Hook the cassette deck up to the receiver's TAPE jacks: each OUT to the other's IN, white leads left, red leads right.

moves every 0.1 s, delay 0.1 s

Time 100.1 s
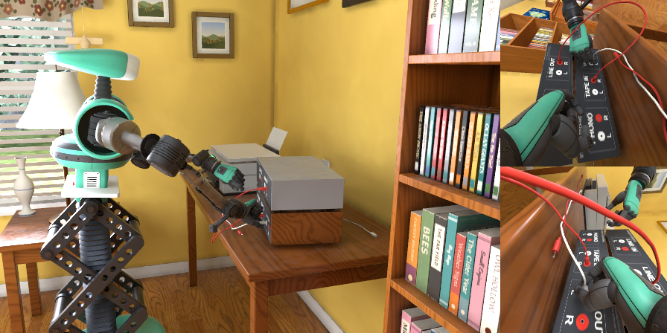C513 R516640634575563522490479597000t522539621i516555625m507545564r490543556l478542551e447560547 L495627689565571526451514586010t518471606i517434608m507457574r490459565l479461559e381598742

R496495500t494484503i499513500m500497504r500498506l501497503
R497496500t492484502m500499506r500499504l501498506
R498497500t495492501i499505500l500500504
R499498499t498501500m500500504r500498504l500500502
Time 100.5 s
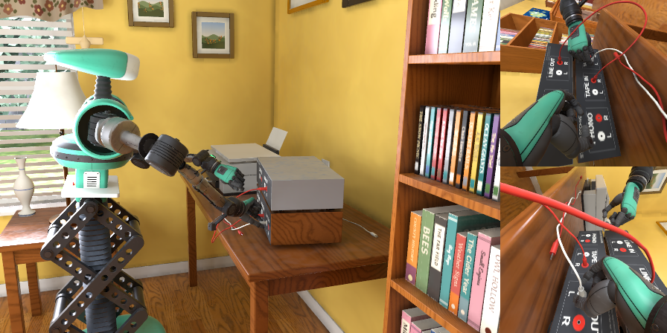C513 R515639634575563522490479597017t515523624i515567625m507543570r490541561l478540556e446559546 L495627689565571526451514586010t518471606i517434608m507457574r490459565l479461559e381598742

Rm499500502l501500502
Rm499500502l501500502
Rr500500502
Rm500501502l500500502
Rr500501501
Rr500501501
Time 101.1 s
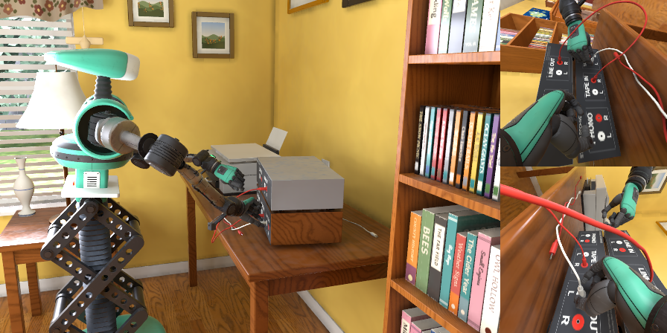C513 R515639633575563522490479597013t515527624i515567625m506543573r490540566l478540560e446559546 L495627689565571526451514586010t518471606i517434608m507457574r490459565l479461559e381598742

Rm500501501l501499500
hold
Rt500496501i500505501
Rt500484503i499518503
Rt500471501i500529501
Rt500468498i500531497
